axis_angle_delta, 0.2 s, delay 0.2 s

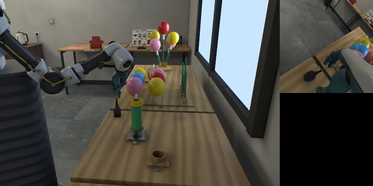R 506 -101 142, -1 0 -100, 15 99 0, 57, tips 15 11 124, 24 82 126, 6 83 125, -10 40 66, -21 39 60. Base. Camera 176 -1103 524, 39 85 -35, 91 -42 -2

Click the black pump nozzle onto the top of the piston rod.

position: 0.0 2.1 -1.4; rotation: -0.03 -0.18 0.98 3.6; gripper: 5.7; thumb: 0.0 0.0 0.0; index: 0.0 0.0 0.0; middle: 0.0 0.0 0.0; ring: 0.0 0.0 0.0; little: 0.0 0.0 0.1
base: 0.0 0.0 0.0
